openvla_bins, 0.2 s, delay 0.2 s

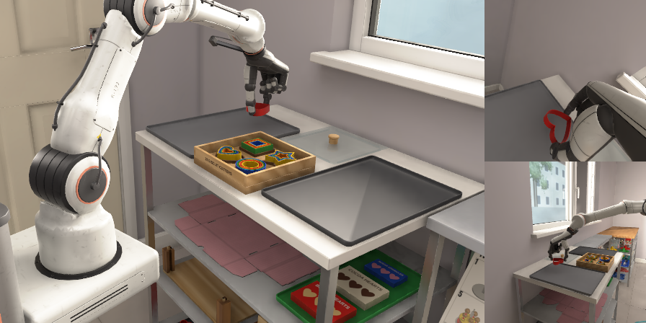R 54 -176 1582, -2 91 42, 51 -35 78, 45, tips 21 20 177, 21 111 178, 9 62 99, -14 58 89, -31 56 80. Base. Camera 1391, 3 -92 -39

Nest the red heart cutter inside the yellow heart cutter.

123 133 114 128 166 144 81 129 127 128 128 128 128 128 128 128 128 128 128 128 128 128 128 128 128
